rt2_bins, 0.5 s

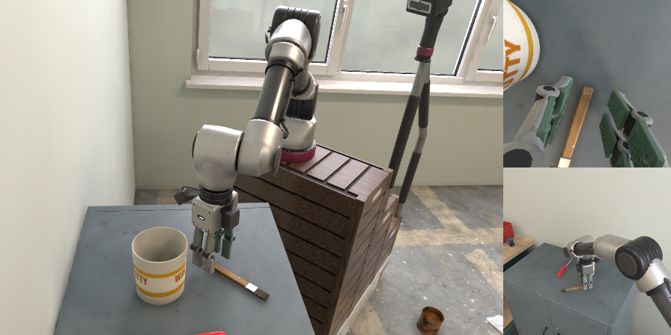R 910 111 932, -1 0 -100, -100 0 1, 45. Camera 1455 523 1536, -74 -46 -50, -57 81 10

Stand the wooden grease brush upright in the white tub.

0 128 128 120 128 128 128 152
